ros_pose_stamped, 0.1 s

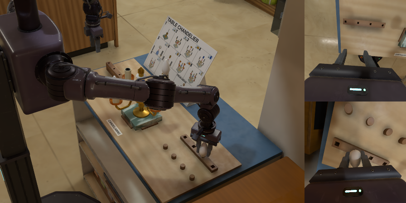R 565 -355 855, 0 0 -100, -51 86 0, 34. L 420 363 1010, 0 0 -100, 1 -100 0, 52. Base. Camera -199 -1228 2022, 40 67 -62, 86 -50 1
right_pose: {position: {x: 0.5650, y: -0.3549, z: 0.8554}, orientation: {x: -0.262, y: 0.965, z: 0.000, w: 0.001}}
right_gripper: {position: 0.0336}
left_pose: {position: {x: 0.4202, y: 0.3629, z: 1.0100}, orientation: {x: -1.000, y: -0.004, z: 0.001, w: 0.000}}
left_gripper: {position: 0.0519}
base: {forward: 0.0000, left: 0.0000, turn_left: 0.000}

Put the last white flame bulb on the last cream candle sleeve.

right_pose: {position: {x: 0.5652, y: -0.3547, z: 0.8566}, orientation: {x: -0.262, y: 0.965, z: 0.000, w: 0.000}}
right_gripper: {position: 0.0000}
left_pose: {position: {x: 0.4202, y: 0.3626, z: 1.0101}, orientation: {x: -1.000, y: -0.004, z: 0.001, w: 0.000}}
